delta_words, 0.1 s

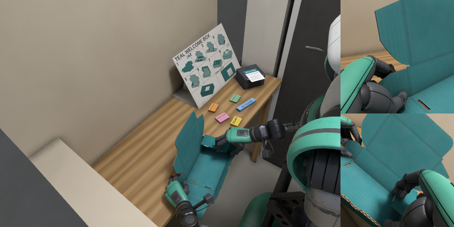R 125 840 603, -36 93 8, -89 -37 26, 46, tips 15 16 124, 24 78 125, 7 77 124, -10 40 66, -21 39 59. L -65 896 503, 15 69 71, 67 45 -59, 9, tips 20 -39 121, 24 -64 126, 6 -62 125, -10 -41 64, -22 -40 59. Base. Camera 910, -9 70 71, 99 13 0

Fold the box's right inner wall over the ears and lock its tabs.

R right 3 up 1 away 3 tipnear 4 ccw 4 tipright 9 open 20t498485499i500505501m499507500r500500500l500500500 L down 5 away 1 tipaway 0 open 8t495507503i500502500m500500500r500500499l500500500
